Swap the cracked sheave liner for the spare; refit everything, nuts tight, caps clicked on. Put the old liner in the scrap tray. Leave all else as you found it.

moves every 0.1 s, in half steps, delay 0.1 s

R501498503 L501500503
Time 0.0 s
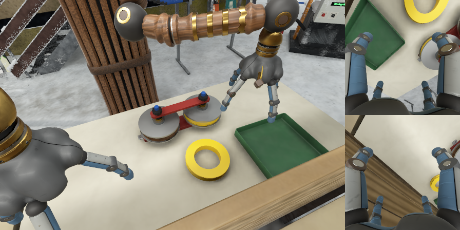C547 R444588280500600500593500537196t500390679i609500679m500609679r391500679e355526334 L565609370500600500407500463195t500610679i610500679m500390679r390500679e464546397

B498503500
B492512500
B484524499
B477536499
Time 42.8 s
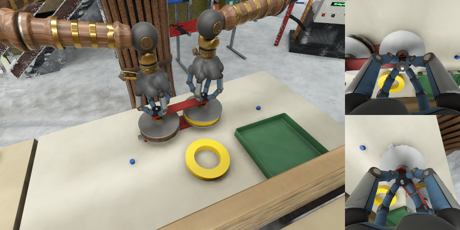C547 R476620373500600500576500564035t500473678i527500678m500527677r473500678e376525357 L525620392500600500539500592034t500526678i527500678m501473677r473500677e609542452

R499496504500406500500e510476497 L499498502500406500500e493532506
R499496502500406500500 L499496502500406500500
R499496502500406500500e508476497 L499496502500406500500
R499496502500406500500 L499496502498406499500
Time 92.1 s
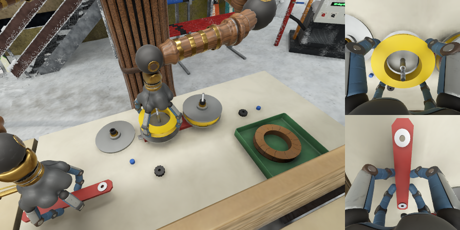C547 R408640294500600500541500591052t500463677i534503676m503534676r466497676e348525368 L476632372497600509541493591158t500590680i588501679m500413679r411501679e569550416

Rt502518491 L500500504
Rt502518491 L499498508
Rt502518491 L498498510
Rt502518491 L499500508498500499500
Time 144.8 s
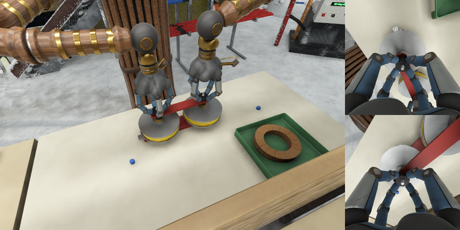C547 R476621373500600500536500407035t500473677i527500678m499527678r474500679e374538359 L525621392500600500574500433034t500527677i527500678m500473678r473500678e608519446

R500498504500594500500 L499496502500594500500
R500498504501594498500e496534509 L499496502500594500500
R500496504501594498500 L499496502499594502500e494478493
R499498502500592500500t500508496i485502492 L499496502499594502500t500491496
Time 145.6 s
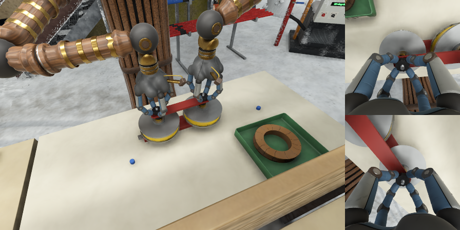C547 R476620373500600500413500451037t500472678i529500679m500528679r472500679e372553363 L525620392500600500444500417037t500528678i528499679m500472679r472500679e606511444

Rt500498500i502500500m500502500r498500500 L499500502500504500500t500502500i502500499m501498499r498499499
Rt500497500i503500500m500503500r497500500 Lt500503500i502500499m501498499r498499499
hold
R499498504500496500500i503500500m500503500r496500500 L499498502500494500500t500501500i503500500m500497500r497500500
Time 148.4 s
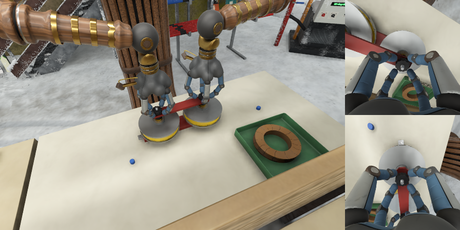C547 R476620373500600500545500589048t500466679i534500679m500533679r466500679e378518356 L525620392499600500500500600047t500533679i534500679m500467679r467500679e610538451

R499498504500408500500 L499500502498406499500
R499498504500406500500 L499498504500406500500e498536510
R499500502500406500500e507484498 L499500502500406500500
R499498502500406500500r501500500 L499498502498408499500t500499500
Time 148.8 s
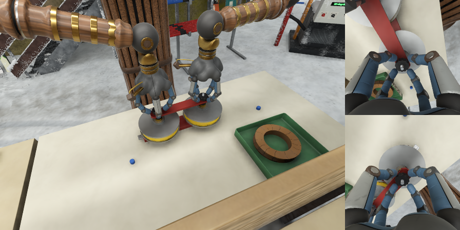C547 R476621373500600500476500597048t500466679i534500679m500533679r466500679e380514356 L525620392500600500435500576047t500533679i534500679m500467679r467500679e609545453

R499498502500408500500t500505500i495500500m500496500r505500500e509482499 L497498501498408499500t500495500i495500500m500505500r504500500e491538507
R499498502500408500500 L497500501500406500500
R499498502500412500500i495500500m500496500r506500500e506486500 L499500502500410500500t500495500i495500500m500505500r505500500e489538506
R499500502501420498500t500504500i496500500m500496500 L499500504500422500500t500497500i495500500m500504500r505500500
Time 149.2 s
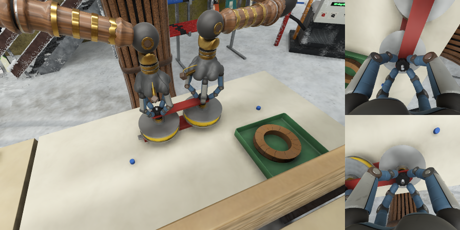C547 R476620373499600500418500558042t500470679i531500679m500531679r470500679e382510355 L525620392500600500401500514041t500530679i531500679m500469679r469500679e607554455

R499498502500454500500t500503498i494500497m500496498r505500497 L499498502500456500500t500494498i492500497m500508497r507500497
R497498501500512500500t500511494i482499491m500484492r517500491e504498500 L499498502501512498500t500486493i481500490m499520489r518501490
R499498502500560500500t500516491i474499485m500476486r525500486 L499498502498558499500t500484491i477499487m499524486r522501487
R499496502500584500500t500514493i478500488m500480489r521500489 L499498502498584499500t500488493i483499491m500518490r517500491e511460489
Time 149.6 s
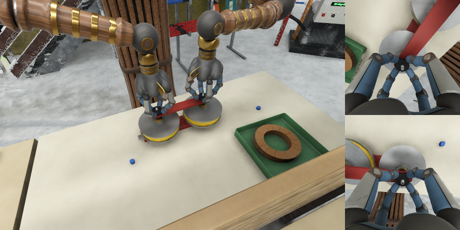C547 R476621373500600500405500531036t500472678i528500679m500528678r473500678e382508355 L525621392500600501401500485036t500527679i528500679m500472679r472500678e606558456

R499496504498594499500t500517491i474500485m500476486r525500485 L499496502500594500500t500486492i480499489m500521488r520499489
R499496504498596499500t500519489i471500482m500473484r528500483e494520500 L499496502500596500500t500481490i474499485m500527484r526499485e508456486
R499496502500596500500i471500483 L499496502500596500500t500480489i472499483m500529483r528499484
R499496502500596500500t500519490m500474485e496518500 L499496502500596500500e503460486
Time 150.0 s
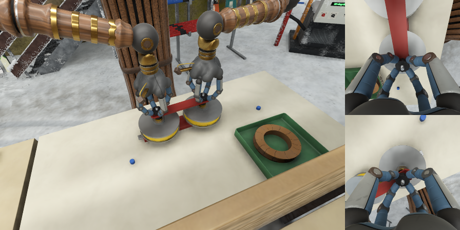C547 R476621373500600500446500584034t500473677i527500678m500527677r474500677e381512356 L525621392500600500414500550034t500527678i527500678m500473678r473500678e608549454

R499496504500596500500 L499496502500596500500m500529483
R499496504500596500500e496520500 L499494502500596500500e502462488
R499496504500596500500 L499494502500596500500
R499496504500596500500e496520500 L499496502500596500500e501464487
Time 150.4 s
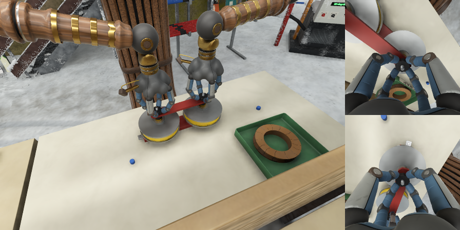C547 R476621373500600500516500599034t500473677i527500678m500526677r474500678e379516356 L525621392500600500470500595034t500526678i527501678m500473678r473500677e609541452

R499494504500596500500 L499494502500596500500
R499496504500596500500 L499494502500596500500
R499496504500596500500e495524502 L499494502500596500500e498468489
R499494504500596500500 L499494502500596500500
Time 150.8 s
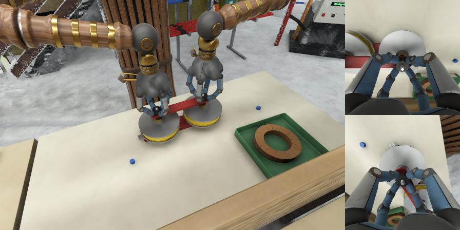C547 R476621373500600500583500555034t500474677i527500678m499527677r474500678e377522356 L525621392500600500549500587034t500526678i527501678m501473678r473500677e610534450

R499496504500596500500e495522502 L499494502500596500500e499470491
R499496504500596500500 L499494502500596500500
R499494504500596500500e494526504 L499494502500596500500e496472488
R499494504501596498500 L499494502500596500500
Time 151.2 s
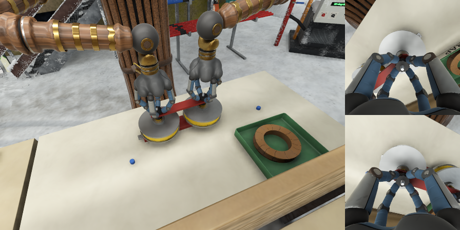C547 R476621373500600500599500485034t500474677i527500678m499527677r474500678e376527357 L525621392500600500595500532034t500526678i527501678m501473678r473499677e609527448

R500496504501594498500e494528504 L499494502500596500500e493474491
R500494504500594500500 L499494502500596500500
R500494504500596500500 L499494502500596500500e492478488
R500494504500596500500 L499494502500596500500
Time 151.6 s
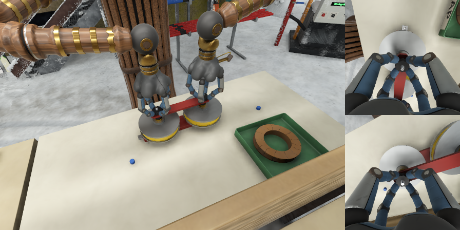C547 R476621373500600500564500423034t500474677i527500678m500527677r474500678e375533358 L525621392500600500592500460034t500526678i527500678m500473678r473500677e609522447

R500494504500596500500e498530506 L499494504500596500500e493476491
R500494504500596500500 L499494504500596500500
R500494504498596499500e497532507 L499494502500596500500e493478491
R501494503498596499500r527498484 L499494502500596500500i472503483m504530482r528495484
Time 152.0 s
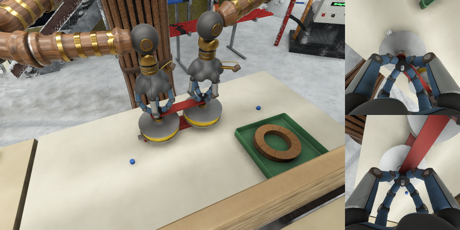C547 R476621373499600501506501400034t500474677i527500678m501527677r474501677e373541360 L525621392500600500550500413034t500526678i527497678m497473678r473503677e608517445

R501494503500598500500e496536509 L499494504500598500500i473507484m508529483r527492484e494480493
R501494503500596500500i470503482m496473485r527495484 L499494504500596500500i473511484m511529482r526489484
R501496503498584499500t500519489i470507482m493473485r527492484e501532509 L499494504500584500500i474513484m513529482r526487484e494482493
R499494502498568499500i472512483m490474485r527487484 L499494504500568500500i474514484m515529482r526485484
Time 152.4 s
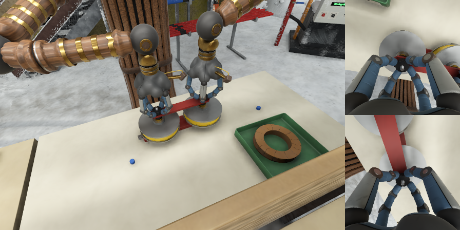C547 R476621373500600501433500426033t500474677i526492677m507526677r475508677e373549362 L525621391500600500473500404032t500526677i525492677m492474677r475507677e607513444

R499494502500540500500i473515483m486474485r527484484 L500494504500540500500i473516484m516528483r525485485
Ri473516483m485474485r526483484 Li473520483m517527483r523483486
Ri473517483m484475485r526482484 L504494501500504500500i472522483m517527483r522482486
Ri473518483m483474485r527482483 Lt499481489i472523482m518527483r522481486
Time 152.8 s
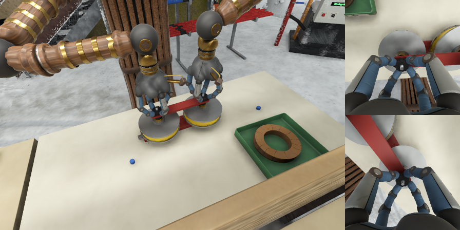C547 R476621373500600501418500443032t500474677i526493677m508526677r475507677e372553363 L525621392500600500452500412031t500526677i526490677m492475677r476506676e606511443

Rt500513493i480513489m489481490r520488489 Lt499486493i477513488m508521489r518491491
R499496504t500504498i494501497m499494497r507498497 Lt500496498i494504498m504506498r505496498
Rt500499500i500496500m503500500r501503500 Lt500501500i500499500m500499500r499500500
Ri501497500m502501500r500503500 L502496501t500501500i501500500m501499500
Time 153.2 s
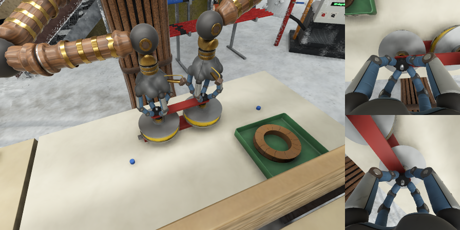C547 R476621373500600500418500443035t500473678i527495678m506527677r474504678e372552363 L525621392500600500452500412033t500527678i527490677m492474677r475507677e606511443

R499494502t500499499i501498499m501502499r499502499 L502494501t500501499i502501499m501498499r499499499
R499488502t500498499i501499499m500502499r498501499 L502488501t500502499i503501499m501498499r499499499
R499476502t500497499i503499499m500504499r496501499 L501476503t500504499i504501499m501497499r497499499
R501460503t500497500m500502500r497500500e505478491 L499462502i503500500m501497500
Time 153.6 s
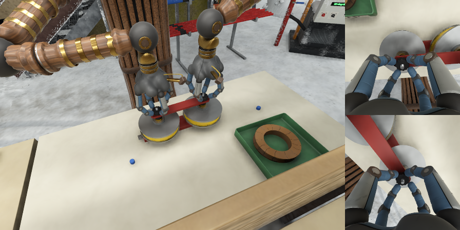C547 R476619373500600500417500444039t500470677i529493677m507529676r472506677e372552363 L525619392500600500451500413038t500529677i529490677m492472677r473507676e606510444

R499452502t500496501i505503501m497504502r494498501e508472490 L501452503t500504501i504503501m503495501r495498501
R496460499t500491501i510505501m495510502r489495501e505478493 L509456504t500509501i509506502m505490502r489496502
R494472493t500486501i515506501m494515502r484495501 L519468507t500514502i515507502m505485502r484495503
R488480487500496500500t500482501i519504501m496519501r481496501 L534480507500494500500t500518501i519506501m504481501r480496502
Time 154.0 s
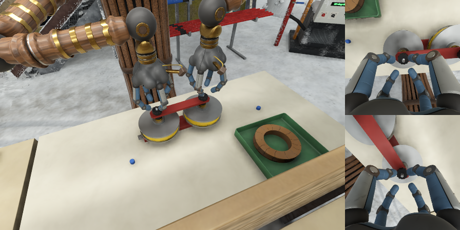C547 R476611373500600500417500444049t500465678i534495678m505533678r466505678e373547361 L526611392500600500451500413048t500534678i534493677m495467678r468505677e607504446

R483486478500488500500t500481501i520503501m498520501r480498501 L548488510500482500500t500518500i520504500m503480500r479497501e523488539
R479490470500474500500t500481500i520501500m499520500r480499500 L560494511500462500500t500518500i520502500m502480500r480499500e527490547
R474494466500460500500t500482500i519501500m499520500r481499500 L566496513500442500500t500518500i519501500m501481500r480499500e529496552
R471498463500442500500t500482500i519500500m499519500r481499500 L570498512500424500500t500518500i519501500m500481500r481500500e525500551
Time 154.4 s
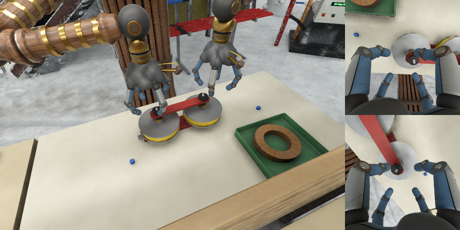C547 R472608367500600500426500433100t500440679i559500679m501559679r441501679e369544362 L538608394500600500470500405099t500559679i559499679m500441679r441500679e612501455

R472498461498428499500t500484500i518500500m499518500r482500500 L568500512500412500500t500517500i518500500m500482500r482500500e524498550
R474498462498422499500t500489500i512500500r488500500 L564500512500410500500t500512500e518498543
R473498464499418502500 L560498512501414498500i507500500
R473500466500418500500e484474502 L558498512501418498500
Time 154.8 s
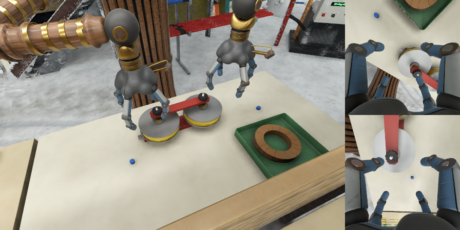C547 R466608358500600500472500404137t500421679i578500679m500578679r422500679e362539363 L553608396500600500534500406137t500579679i578500679m500422679r422500679e618500467

R474498466500420500500e480472503 L556498511500420500500
R475498465500420500500 L556498511500420500500
R474498466500420500500 L558498512500420500500e512500537
R476498467498420499500 L558500512500420500500e507496531
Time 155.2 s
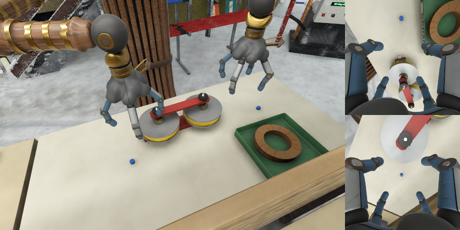C547 R460608350500600501533501406139t500421679i579500679m500579679r421500679e358533364 L565608398499600500583500444139t500580679i579500679m500421679r421500679e621500477

R476498467498420499500 L557498509501420498500e508500529
R474498468499420502500 L554498510501422498500e508504529
R476498469500418500500 L556498511500420500500e506502528
R479498471500416500500 L558498512500418500500e504496527
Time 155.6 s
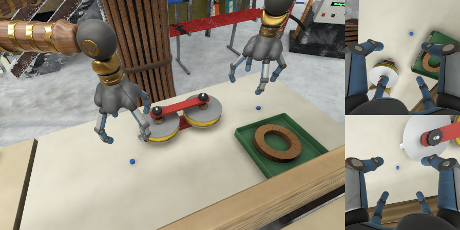C547 R456608344500600500577500436139t500421679i579500679m500579679r421500679e354529365 L576608400500600500600500494139t500580679i579500679m500421679r421500679e624500485

R479498472498418499500 L558498512500416500500e503496525
R480500475498418499500 L557498509501410498500e504500519
R483502478500424500500 L550498509501410498500e504500519
R487502484499436502500 L539502509500418500500e502502511
